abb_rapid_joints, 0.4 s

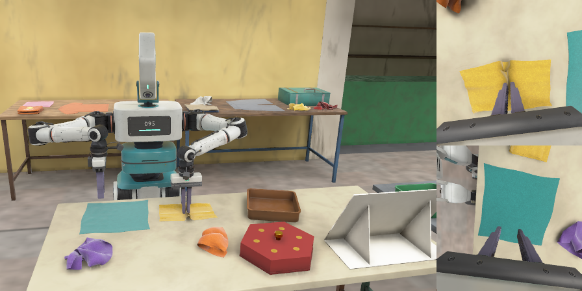R joints 92 51 -82 112 -86 98 -29, 422 -223 903, 0 -1 -100, 100 -1 0, 46. L joints 97 32 -106 98 94 -77 65, 464 130 815, 0 0 -100, -1 -100 0, 8. Torso joints 286. Base. Camera 2008 -117 1606, -93 23 -30, 23 97 4
T_ROB_R: MoveAbsJ [91.6,51.3,-82.4,111.8,-86.0,98.1,-28.6], vmax, fine, tool0;
T_ROB_R: g_MoveTo 46.1;
T_ROB_L: MoveAbsJ [97.3,31.6,-106.3,98.2,94.4,-77.0,64.7], vmax, fine, tool0;
T_ROB_L: g_MoveTo 7.9;
Set_torso [286.0];
Set_base [0.0,0.0,0.0];

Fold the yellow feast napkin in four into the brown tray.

T_ROB_L: MoveAbsJ [98.7,32.1,-105.2,98.8,95.6,-78.7,64.6], vmax, fine, tool0;
T_ROB_L: g_MoveTo 6.1;
